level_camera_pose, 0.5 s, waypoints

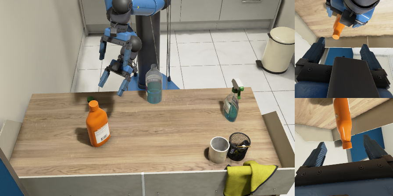R -179 926 975, -46 58 -68, 83 0 -56, 94. L -152 779 990, -21 91 -35, 93 7 -35, 94. Camera 1169, -1 71 70, 100 2 0
R455732494454558432583500444094 L462695498479591465593507465094

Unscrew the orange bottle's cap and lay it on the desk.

R455747493454557431583500445094 L462710497
